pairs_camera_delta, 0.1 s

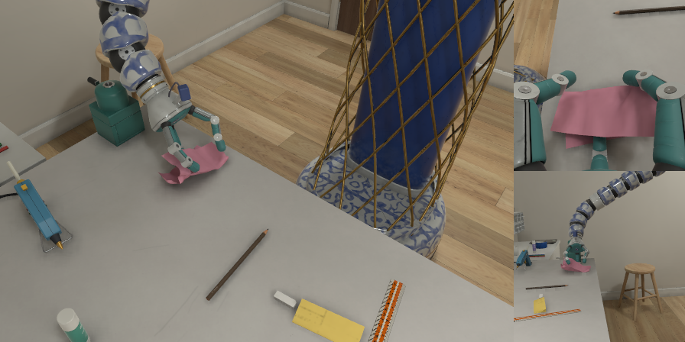R -108 -26 855, 58 81 11, -81 59 -6, 68, tips 0 -41 147, 36 21 147, -36 22 147. Camera 618, 1 -72 -69

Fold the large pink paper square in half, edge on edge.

position x=-2 y=+6 z=+4 rotation rx=+1.5 ry=-1.3 rz=+1.4 grip=-8 thumb thumb_x=+0 thumb_y=+3 thumb_z=+0 index index_x=-4 index_y=-3 index_z=-1 middle middle_x=+4 middle_y=-3 middle_z=-1
